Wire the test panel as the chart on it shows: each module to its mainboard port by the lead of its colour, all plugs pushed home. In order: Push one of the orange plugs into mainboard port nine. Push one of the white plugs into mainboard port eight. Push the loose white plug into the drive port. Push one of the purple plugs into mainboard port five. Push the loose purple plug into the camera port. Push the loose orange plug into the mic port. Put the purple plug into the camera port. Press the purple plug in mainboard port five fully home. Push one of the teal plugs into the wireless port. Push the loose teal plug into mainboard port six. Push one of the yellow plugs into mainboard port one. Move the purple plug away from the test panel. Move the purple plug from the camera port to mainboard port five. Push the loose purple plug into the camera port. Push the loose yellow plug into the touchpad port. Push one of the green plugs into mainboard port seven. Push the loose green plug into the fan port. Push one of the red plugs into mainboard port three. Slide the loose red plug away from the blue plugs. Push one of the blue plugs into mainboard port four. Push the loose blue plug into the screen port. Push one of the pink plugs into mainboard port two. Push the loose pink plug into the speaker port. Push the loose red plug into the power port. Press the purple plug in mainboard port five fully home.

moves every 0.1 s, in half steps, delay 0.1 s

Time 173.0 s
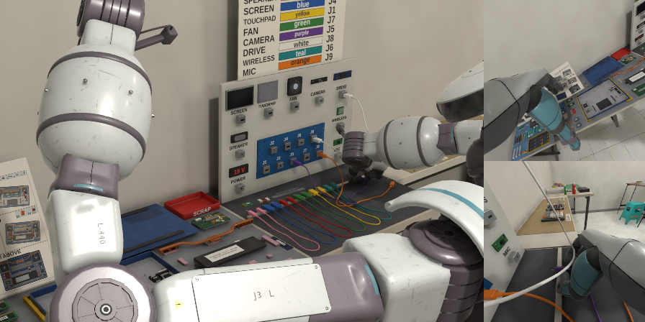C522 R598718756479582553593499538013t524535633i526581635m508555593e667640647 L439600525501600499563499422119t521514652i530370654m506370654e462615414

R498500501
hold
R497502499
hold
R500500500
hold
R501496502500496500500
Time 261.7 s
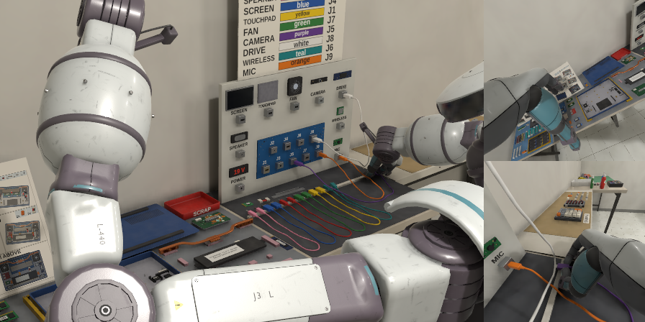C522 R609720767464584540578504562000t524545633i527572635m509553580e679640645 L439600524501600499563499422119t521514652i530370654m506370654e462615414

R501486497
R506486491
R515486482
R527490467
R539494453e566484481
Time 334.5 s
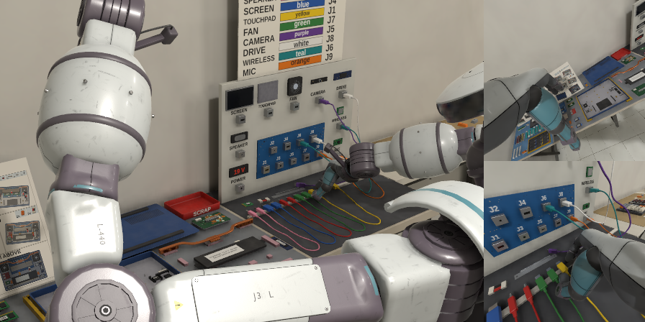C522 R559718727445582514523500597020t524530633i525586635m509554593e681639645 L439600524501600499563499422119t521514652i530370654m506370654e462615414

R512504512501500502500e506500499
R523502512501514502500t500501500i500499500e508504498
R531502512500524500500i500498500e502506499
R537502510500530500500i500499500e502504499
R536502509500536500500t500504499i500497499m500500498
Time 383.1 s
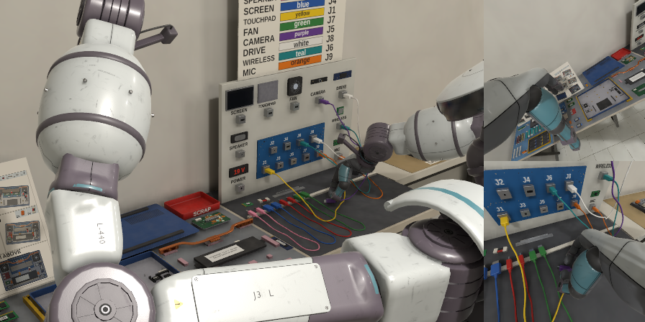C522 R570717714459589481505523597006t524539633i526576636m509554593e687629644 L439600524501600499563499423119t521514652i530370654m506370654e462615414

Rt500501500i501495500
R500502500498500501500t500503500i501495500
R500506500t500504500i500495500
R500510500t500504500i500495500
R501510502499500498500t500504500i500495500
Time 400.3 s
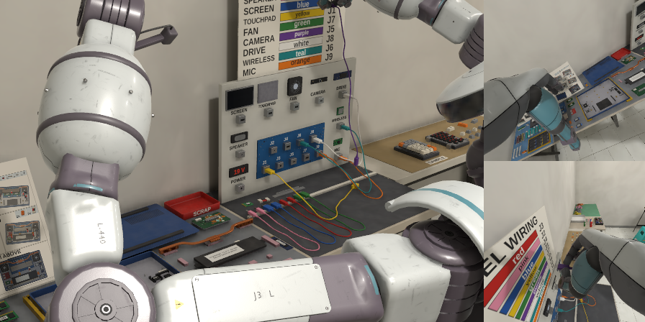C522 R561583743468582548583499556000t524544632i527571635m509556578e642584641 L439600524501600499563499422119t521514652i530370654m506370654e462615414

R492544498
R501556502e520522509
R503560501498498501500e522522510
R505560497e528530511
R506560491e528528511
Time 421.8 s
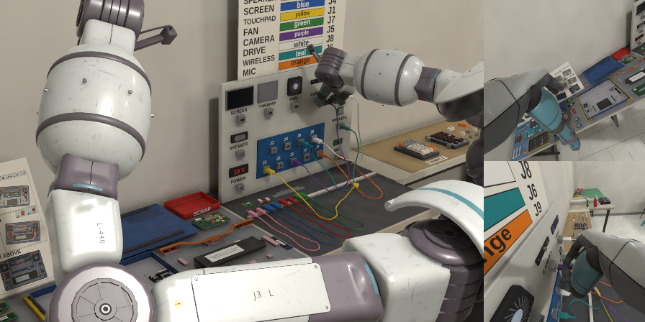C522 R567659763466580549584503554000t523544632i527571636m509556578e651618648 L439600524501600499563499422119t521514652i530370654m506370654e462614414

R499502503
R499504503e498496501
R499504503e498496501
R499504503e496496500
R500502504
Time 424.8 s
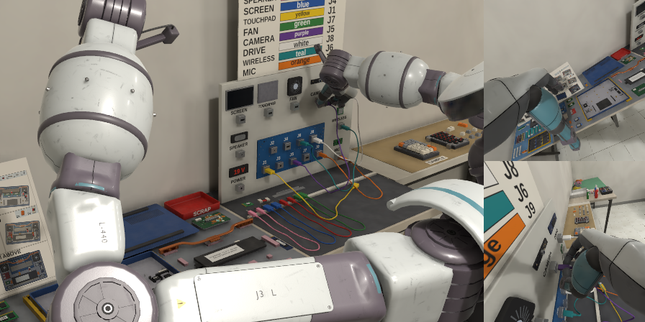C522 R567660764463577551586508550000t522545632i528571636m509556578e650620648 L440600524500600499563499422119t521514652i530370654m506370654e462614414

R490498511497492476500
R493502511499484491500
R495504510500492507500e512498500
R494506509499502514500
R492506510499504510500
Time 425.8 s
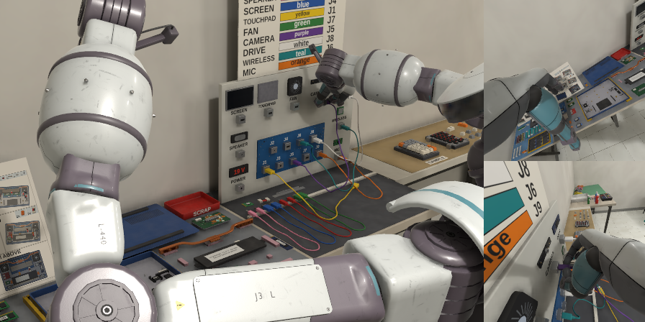C522 R566659765463578550584506553000t521545632i527571636m509556578e650619648 L440600524500600500563499422119t521514652i530370654m506370654e462615414

R496504505t502505498i501494497
R498502501t500499500i499500500
R500502500i498501500
R501500497t500499500i499501500
R506496491t500499500i499501500
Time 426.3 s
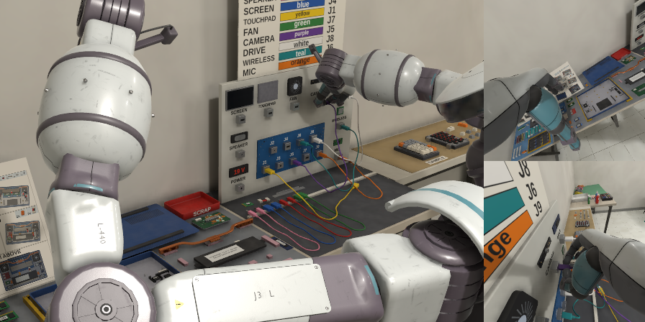C522 R566659764463578550584506554001t521543632i528573636m509556578e651619648 L439600525501600499563499423119t521514652i530370654m506370654e462615414

R513492483
R521482473t500495500i499504499m500500501
R527474467t501498500i499503499m500499504
R529478464499502498500t502496501i499505499m500499507e543482497
R528490462497504499500t502495501i499505500m500499509
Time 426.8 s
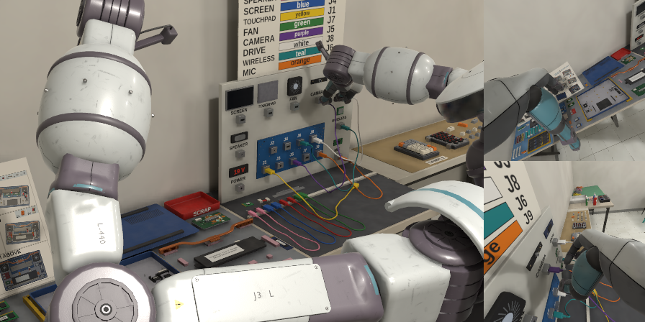C522 R571655758463578550584506553006t522540632i527577636m509555581e659618648 L439600525501600499563499422119t521514652i530370654m506370654e462615414

R528496457497504499500t502496501m500500508
R533500450496506498500i500502500m500500506
R535504442498508497500m500500504
R538508435498508497500e547496493
R537516431496508498500e550500490
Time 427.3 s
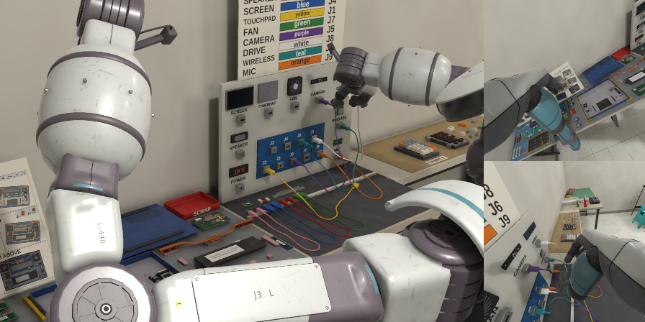C522 R580655744467579552587504548012t524535633i526581636m509554592e672616647 L439600525501600499563499422119t521514652i530370654m506370654e462615414

R537520426496510498500e546506491
R535536423496510498500e541510491
R531542420496510498500e539510491
R529554421495510496500e526514493
R522562424495512496500 Le498506504
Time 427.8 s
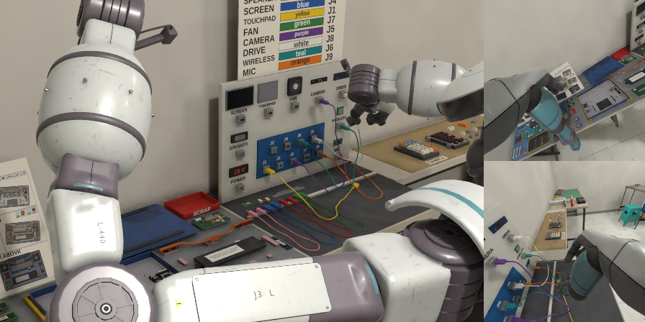C522 R591664721474581553592503540012t524535633i526581635m509554592e686619644 L439600525501600499563499422119t521514652i530370654m506370654e462614414

R515572428496512498500
R509582434495512496500e498528501
R504584444495512496500e490522503
R496590451496510498500e478528506
R489594462496510498500e467536508
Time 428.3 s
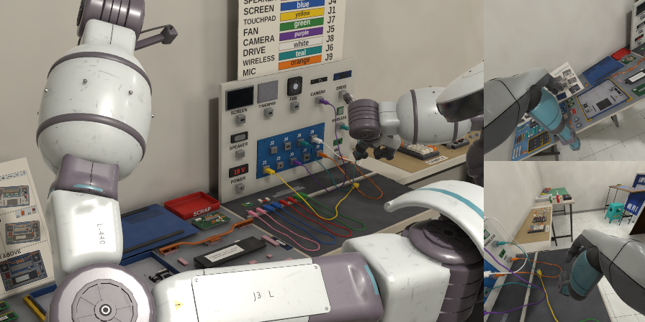C522 R594683706481582554595502530012t524535633i526581635m509554592e687624644 L439600525501600499563499422119t521514652i530370654m506370654e462615414

R481590476498510497500e457538510
R477592493497510495500e451556508
R472584508496510498500e451572504
R469572521497510499500e450562502
R470562532499508498500
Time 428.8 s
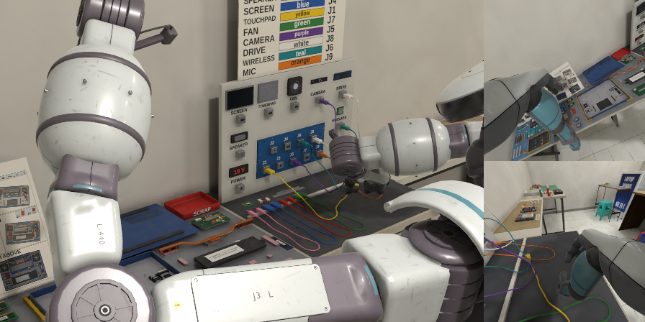C522 R588707703488584554598500521012t524535633i526581635m509554592e676638646 L439600525501600499563499422119t521514652i530370654m506370654e462615414

R471546541501506497500
R475530548501506497500
R480518547500506500500
R485508542500504500500
R493502523
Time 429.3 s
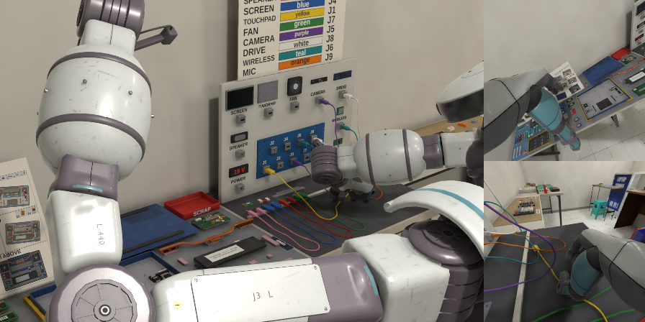C522 R582717715493584553599499515012t524535633i526581635m509554592e662647646 L439600525501600499563499422119t521514652i530370654m506370654e462615414

R498498508
hold
hold
hold
hold
R499504522495504499500t500501500i500499500e482494501
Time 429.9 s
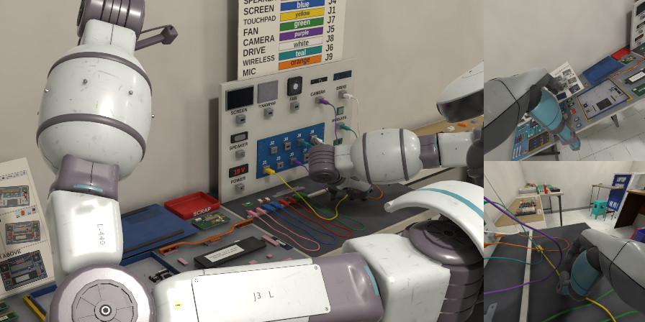C522 R581717717494584554599498515012t524535633i526581635m509554592e659647646 L439600524501600499563499422119t521514652i530370654m506370654e462615414

R496508540490506499500t500503499i500497499m500500499e466496502
R492512537t501500500i500499500m499500501e468502501
R496518524497500499500t500502499i500497499m499500500
R497516511t501505498i501495498m500500496
R502510503502500499500t500500501i500499500m500500501
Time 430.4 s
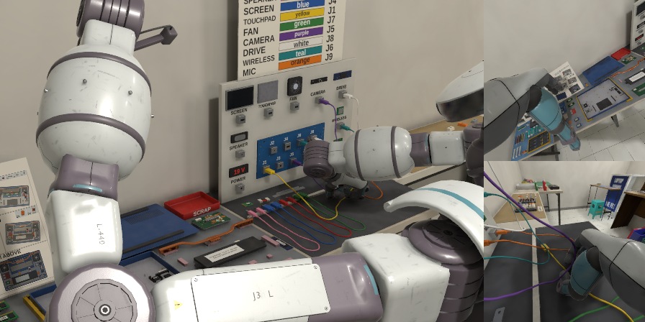C522 R580720724496587549599498512010t524537633i526579635m508554592e653647646 L439600525501600499563499422119t521514652i530370654m506370654e462615414

Rt500499501i500500501m500500501
Ri499503501m500500503
Rt499498501
Rt499502501i500497500
Rt499504501
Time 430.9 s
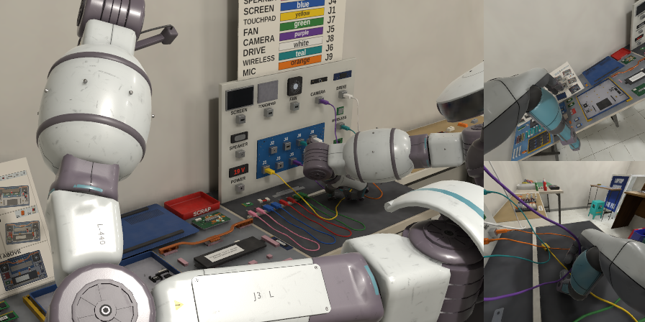C522 R580721724496587550599498512007t525539633i526579635m508554593e653648646 L439600524501600499563499422119t521514652i530370654m506370654e462615414

Ri500495500
Rt500504500i501495500
Ri501495500
Rt499503500i500495500
Rt499503500i500495500
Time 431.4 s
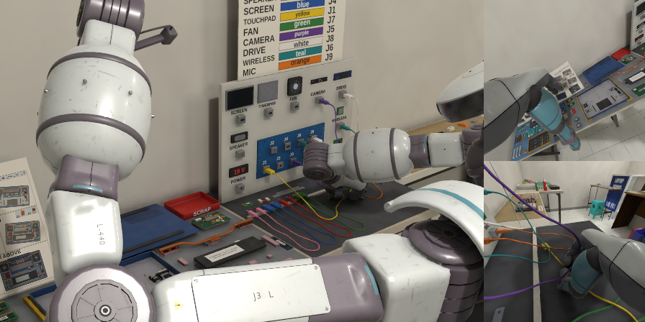C522 R580721724496586550599498512000t525543633i527571635m508554593e653648646 L439600524501600499563499422119t521514652i530370654m506370654e462615414

Rt499503500i500495500
Rt499504500i500495500
Rt500504500i501495499
Rt500504500i501495499
Rt500504500
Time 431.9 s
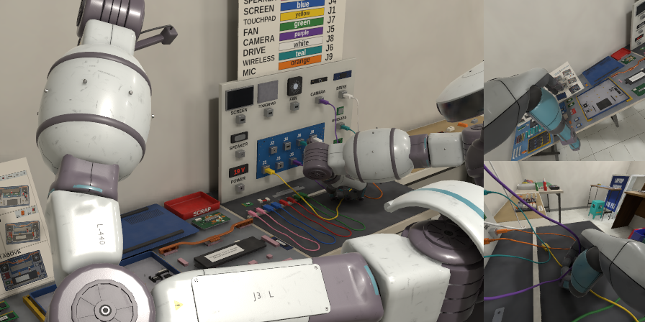C522 R580721724496586550599498512000t525547633i528565636m508554593e653648646 L439600524501600499563499422119t521514652i530370654m506370654e462615414

Rt499504500i500498499
Rt499505500
hold
Rt500505499
Rt500506499
hold
Rt500503497i501496497m500500499
Rt501506496i502493496m500500496
Rt501509494i502490494
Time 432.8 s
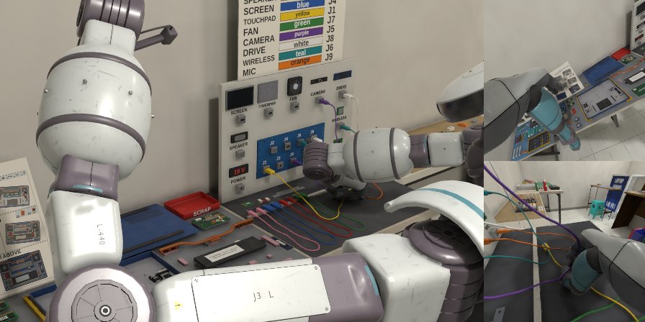C522 R580721724496586550599498512000t524550634i528565636m509554592e653648646 L439600524501600499563499422119t521514652i530370654m506370654e462615414

Rm500500496
Rm500500496
Rm500500496
R500502500m500500496
R501496497m500500496
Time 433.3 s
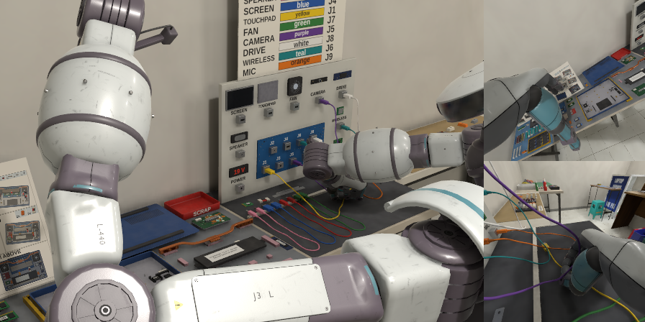C522 R580721724496586550599498512000t524550633i528565636m509554586e653648646 L439600524501600499563499422119t521514652i530370654m506370654e462615414

R502494496m500500496
Rt501508496i502492495m500500496
Rt500505497i501494497
Rt500505498i501495498m500501498
Ri501495498
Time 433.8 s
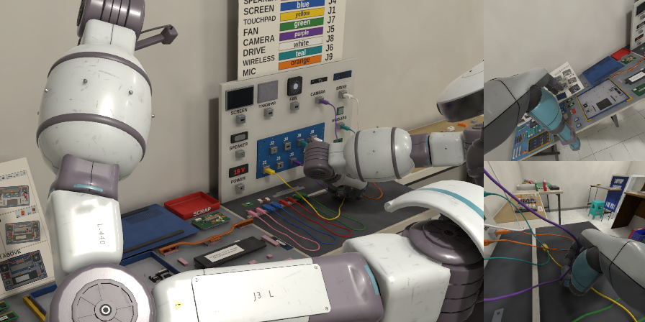C522 R580720724496587550599498512000t524550633i528564636m509554580e653647646 L439600524501600499563499422119t521514652i530370654m506370654e462615414

Rt501506497i501494497m500501499
Rt501507497i501493496
Rt502508496i501493495
Ri502492495
Rt502509495i502491494
hold
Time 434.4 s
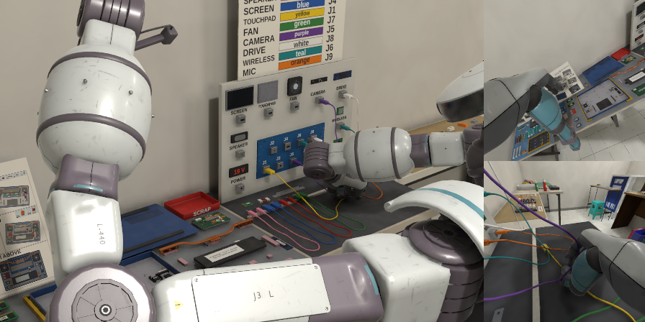C522 R580720724496587550599498512000t524550634i529564636m509556579e653647646 L439600524501600499563499422119t521514652i530370654m506370654e462615414

hold
Ri500491495
hold
hold
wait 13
R498502501494500506500
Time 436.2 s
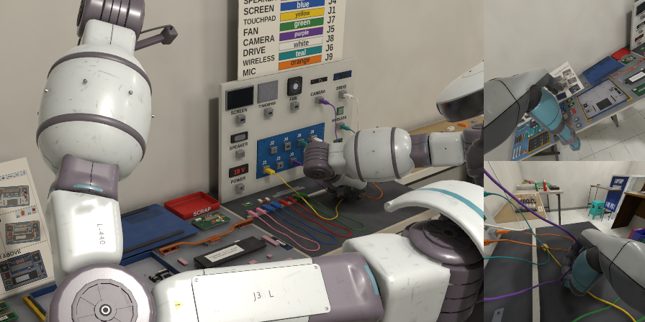C522 R580720724496587550599498512000t523550633i528565636m509556579e653647646 L439600525501600499563499422119t521514652i530370654m506370654e462615414

R497506502489500513500
R498506501493500511500
R497506499
R493506488
R485504476
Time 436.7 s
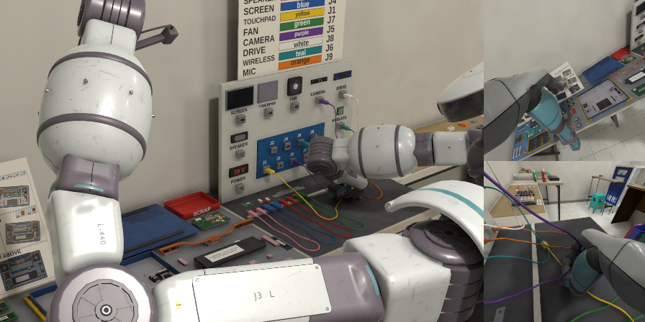C522 R580721723490588546599505512000t524550633i528564636m509556579e655648646 L440600524501600499563499422119t521514652i530370654m506370654e462615414

R482504471
R482504471e491498501
R482504471
R484504470
R486504469
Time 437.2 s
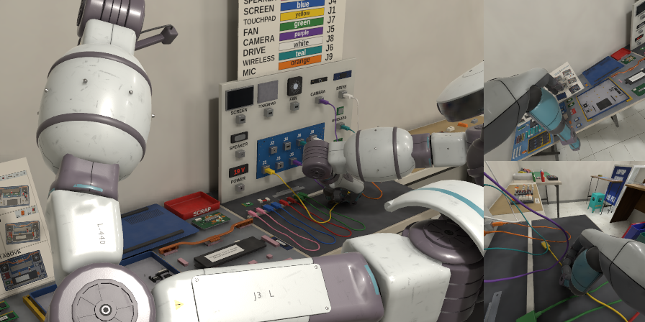C522 R575721715490588546599505512000t524550633i528564636m509556579e654648646 L439600524501600499563499422119t521514652i530370654m506370654e462615414

R486504469
R486504469
R487504468
R490504468
R495504468
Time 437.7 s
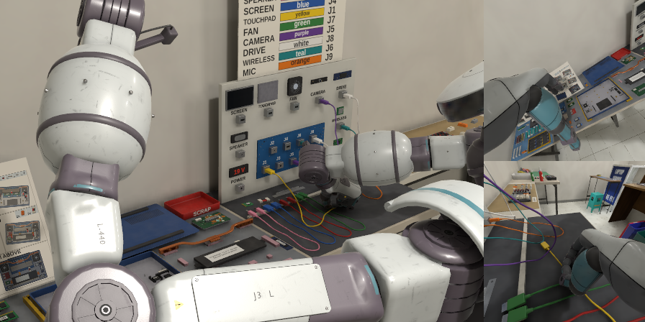C522 R572721707490588546599505512000t524550633i528564636m509556579e654649646 L439600524501600499563499422119t521514652i530370654m506370654e462615414

R496504467e505520497
R497502469e508530493
R499496482
R501486497
R514478515505498497500t501505497i501495496m500500503
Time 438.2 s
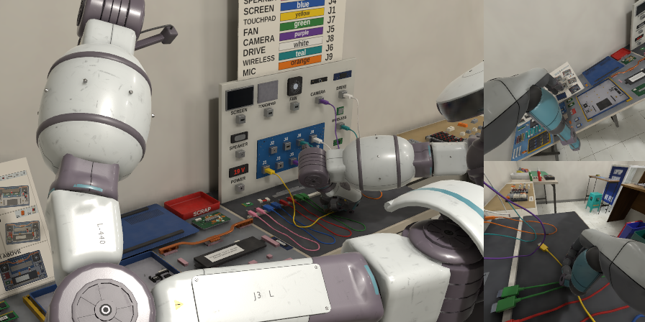C522 R572719701490588546599505512000t524550633i528564636m509556579e656653645 L439600525501600499563499422119t521514652i530370654m506370654e462615414

R529474532512496493500t501502499i500499498m500500507
R535482546514498492500t500496501i499506500m500499512
R533494550511500495500t501491501i499510500m500499506
R519500531508500498500i499509500m500500503
R506500510m500500503
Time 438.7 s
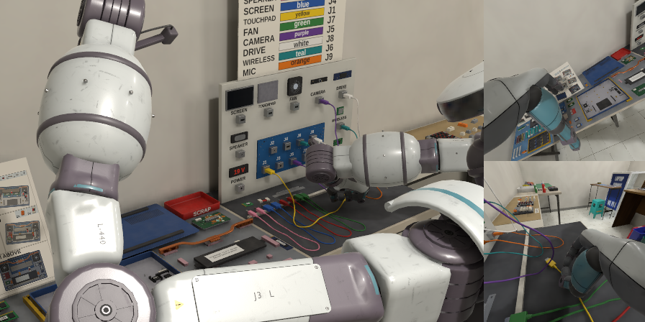C522 R579715712494584554599499514001t524543633i527574635m509554589e660651645 L440600525501600499563499422119t521514652i530370654m506370654e462615414

Rm500500503
Rm500500503
hold
hold
R502506515495514499500t500497500i500503500e472496503
R503510531486528497500t500498500i500502500
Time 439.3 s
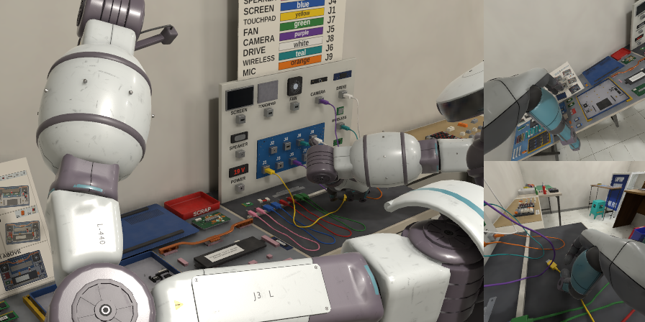C522 R579715712494584554599499514004t524541633i527576635m509554592e660651645 L439600524501600499563499422119t521514652i530370654m506370654e462615414

R501512544485532498500t500495500i499505500
R502516546487530498500t500494500i499505500
R504516533493518500500
R501518518
R502514508
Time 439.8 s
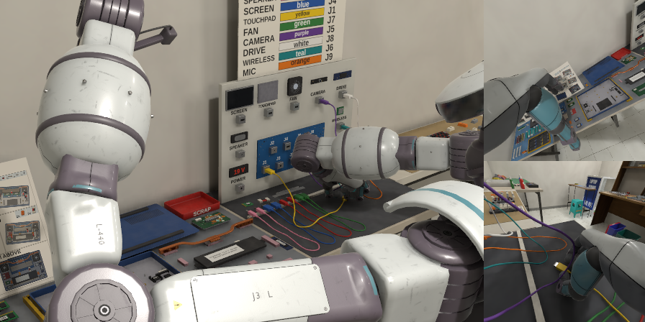C522 R581720722507589544599497489014t524534633i526582635m509554592e643653645 L439600525501600499563499422119t521514652i530370654m506370654e462615414

R501508502
hold
hold
Rt499502500i500498500
Rt499505500i500495500
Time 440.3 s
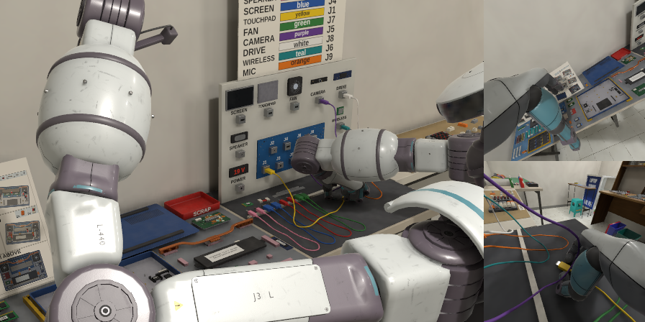C522 R581721722507589545599497490014t525534633i526582635m509554592e643653645 L439600524501600499563499422119t521514652i530370654m506370654e462615414

Ri501495500
Ri501495500
Ri501495500
Ri501495500
Rt499502500i500495500
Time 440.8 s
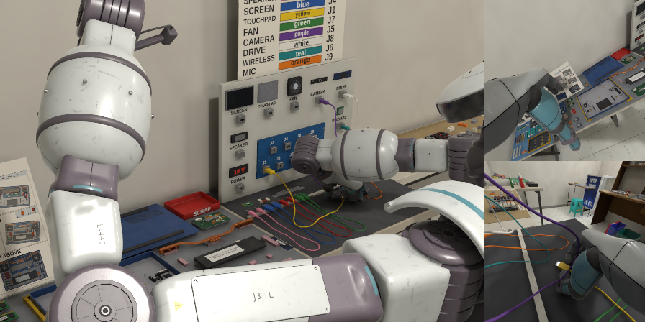C522 R580721722507589545599498490006t524538633i527575636m509554592e643653645 L439600524501600499563499422119t521514652i530370654m506370654e462615414

Rt500501499i500497498
Rt500504498i500495497m500500496
R500504500t501507497i502493496
Rm500500496
Rt500508498i501492497m500500496
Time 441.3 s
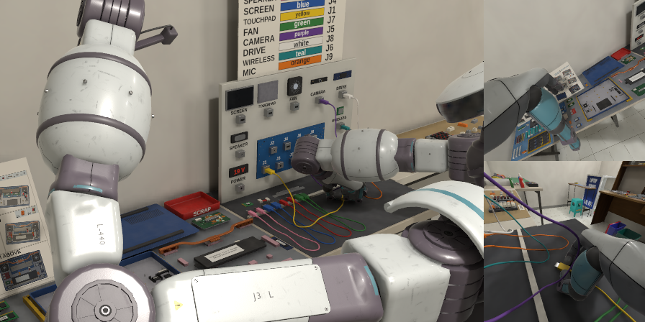C522 R580721722507589545599497490004t525539632i527572635m509555589e643653645 L439600524501600499563499422119t521514652i530370654m506370654e462615414

Rm500500496
Rm500500496
Rt501508498m500500496
hold
Rm500500496
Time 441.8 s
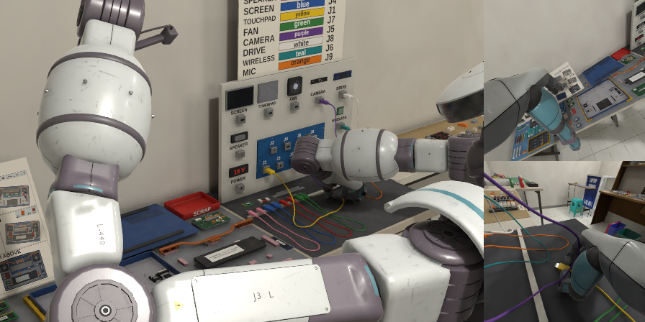C522 R580721722507589545599497490004t524539632i527572635m509555583e643653645 L439600524501600499563499422119t521514652i530370654m506370654e462615414

hold
R502500499
R502498499500498500500t501507498m500501499
R503494489500486500500t500505498i501494497m500501499
R503490477500474500500t501503499i501496498
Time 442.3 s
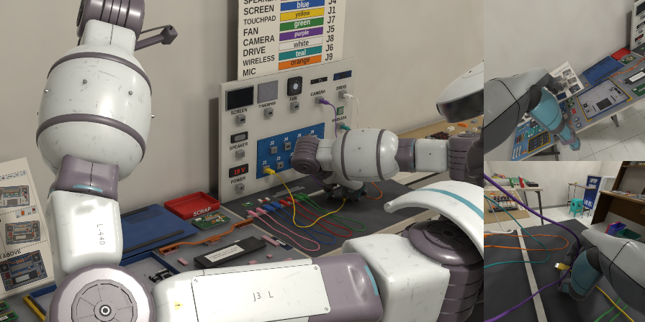C522 R581721722507589545599497490004t524540633i527572636m509555579e644653645 L439600525501600499563499422119t521514652i530370654m506370654e462615414

R498490473501468502500e557484505
R485494476501466502500e544484504
R476496484501466502500t501505499i501495498e536488502
R474500495500466500500t501504499i501496498e526492501
R473500509498466501500i501495497e522490501
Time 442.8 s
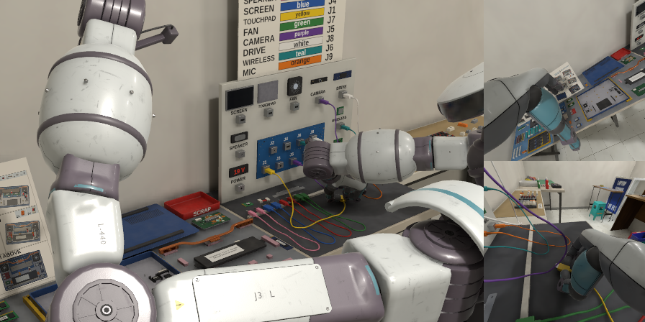C522 R578719716493589545598498519005t524539633i527572636m509556579e656650646 L440600524501600499563499422119t521514652i530370654m506370654e462615414

R476498519499466503500t501505498e522490501
R478498522502466503500t501506498i500494497e526490501
R480498524502466503500t501507498i501493497
R482500528501466502500
R482500528501466502500t501508497
